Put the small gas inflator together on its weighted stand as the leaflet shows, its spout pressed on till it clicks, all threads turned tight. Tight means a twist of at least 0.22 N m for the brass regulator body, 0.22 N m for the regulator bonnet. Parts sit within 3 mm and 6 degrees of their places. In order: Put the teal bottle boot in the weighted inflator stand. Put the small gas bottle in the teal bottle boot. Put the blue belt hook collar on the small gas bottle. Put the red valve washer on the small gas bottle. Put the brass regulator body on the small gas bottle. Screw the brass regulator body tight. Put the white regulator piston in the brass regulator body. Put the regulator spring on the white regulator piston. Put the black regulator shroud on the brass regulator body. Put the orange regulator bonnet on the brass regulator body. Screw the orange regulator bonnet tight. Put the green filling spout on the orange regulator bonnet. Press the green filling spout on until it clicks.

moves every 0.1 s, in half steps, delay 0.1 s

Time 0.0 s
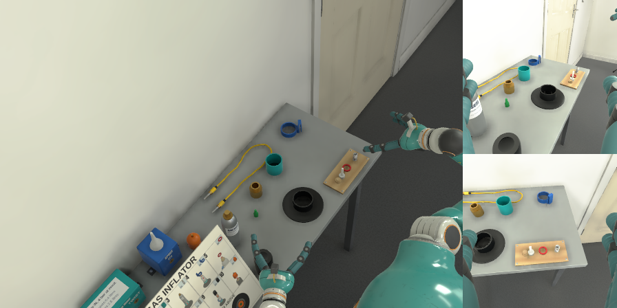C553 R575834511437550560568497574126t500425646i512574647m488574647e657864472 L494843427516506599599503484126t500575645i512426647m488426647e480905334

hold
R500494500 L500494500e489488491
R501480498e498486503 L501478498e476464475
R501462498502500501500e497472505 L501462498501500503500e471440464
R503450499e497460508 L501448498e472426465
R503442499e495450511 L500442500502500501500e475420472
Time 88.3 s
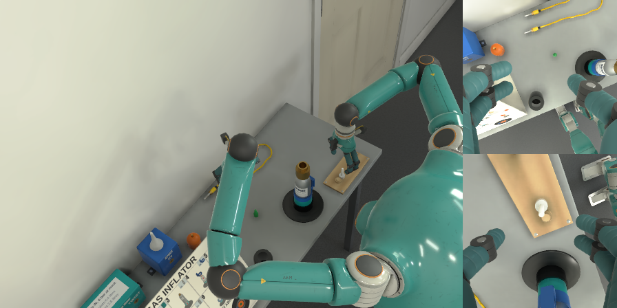C553 R548883522500600500550501413072t500455645i512544647m488544647e614821558 L466812467483592536589499545056t500537646i512464646m488464647e463790380

R499528498t500504500i500496500m500496500
R498554497499502498500t500505500i500495500m500495500
R501562497t500505500i500495500m500495500
R499550498t500505500i500495500m500495500 L500500500
R499530498t500505500i500495500m500495500
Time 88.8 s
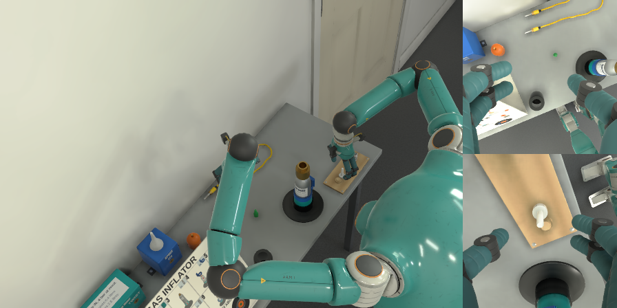C553 R548895521501600500549500413061t500460645i512539647m488539647e613828558 L466812467483592536589499545056t500537646i512464646m488464647e463790381

R500510500t500505500i500495500m500495500 L500500500500498500500
Rt500505500i500495500m500495500
Rt500505500i500495500m500495500
Rt500505500i500495500m500495500
Rt500505500i500495500m500495500
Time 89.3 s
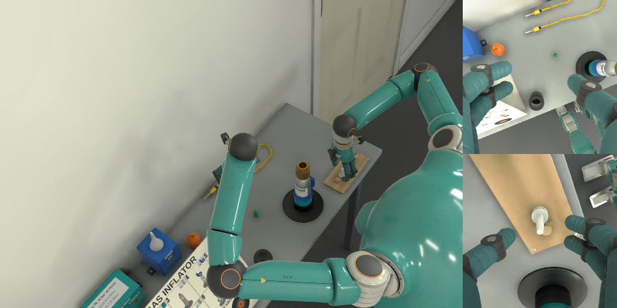C553 R548896521500600500549500413047t500468645i512532647m488532647e613829557 L466812467483592536589499546056t500537646i512464646m488464647e463790381

Rt500505500i500495500m500495500
Rt500505500i500495500m500495500
Rt500505500i500495500m500495500
Rt500505500i500495500m500495500
Rt500505500i500495500m500495500
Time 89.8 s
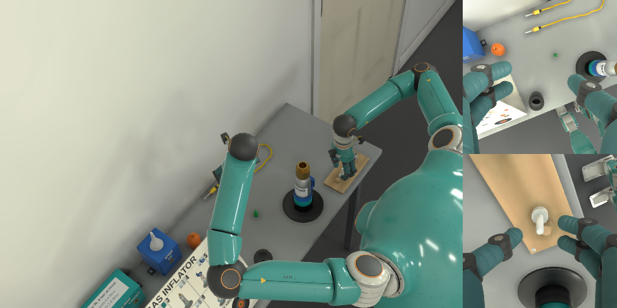C553 R548896521500600500549500413032t500475645i512525647m488525647e613829557 L466812467483592536589499546056t500537646i512464646m488464647e463790381

Rt500505500i500495500m500495500
Rt500505500i500495500m500495500
Rt500505500i500495500m500495500
Rt500505500i500495500m500495500
Rt500505500i500495500m500495500
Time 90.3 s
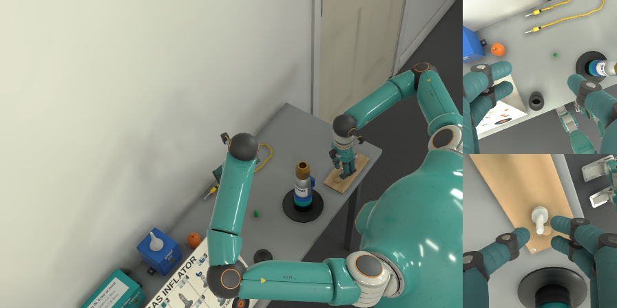C553 R548896521500600500549500413019t500482645i512518647m488518647e613829557 L466812467483592536589499546056t500537646i512464646m488464647e463790381

Rt500505500i500495500m500495500
Rt500505500i500495500m500495500
Rt500505500i500495500m500495500
Rt500505500i500495500m500495500
Rt500505500i500495500m500495500
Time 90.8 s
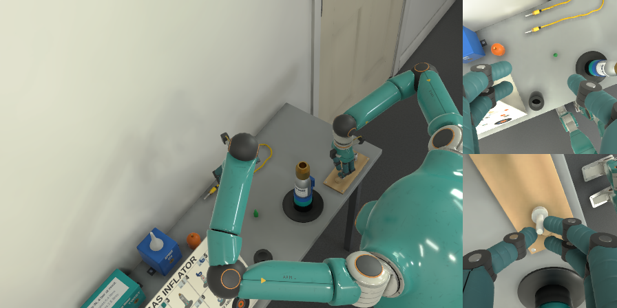C553 R548896521500600500549500413003t500490646i512511647m488510647e613829557 L466812467483592536589499546056t500537646i512464646m488464647e463790381

Rt500501500i500499500m500494500
Rt500502499i500498499m500499499
Rt500505498i500495498m500498499
Rt500506497i500494497m500498498
Ri500494498
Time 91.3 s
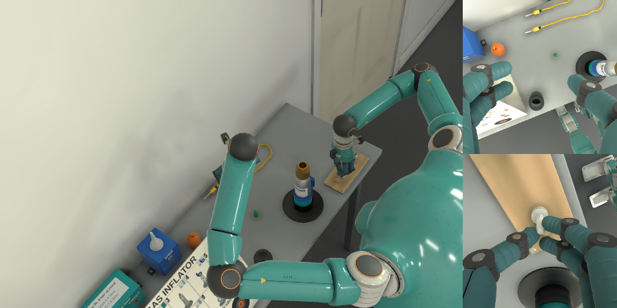C553 R548896521500600500549500413000t500492645i512510647m488506646e613829557 L466812467483592536589499546056t500537646i512464646m488464647e463790381

Ri500493498
hold
R500496500t500504499
R500480500i500493497
R499462498
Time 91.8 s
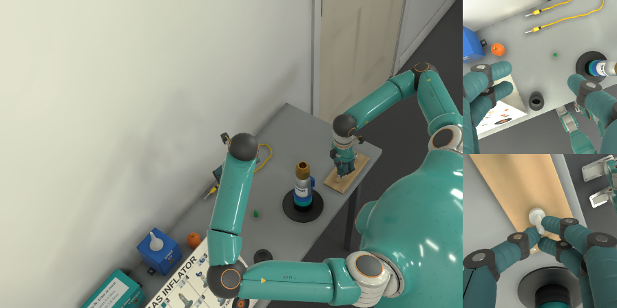C553 R548894521500600500549500413000t500493645i512510647m488505645e613828558 L466812467483592536589499546056t500537646i512464646m488464647e463790381

R495452496500500504500
R489448493501500506500
R483440487503500508500
R475426482505500511500
R467410478506500513500e472458503
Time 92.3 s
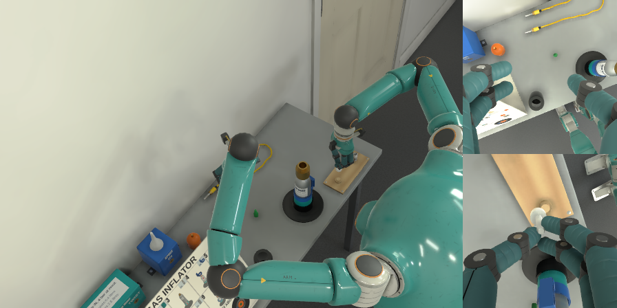C553 R544878519494600502549505413000t500492645i512510647m488505645e611821558 L466812467483592536589499546056t500537646i512464646m488464647e463790381

R464400475505500516500 Le502492496
R463396474506500517500
R463396474506500517500
R459398471505500516500
R455402469503500512500 L499500498
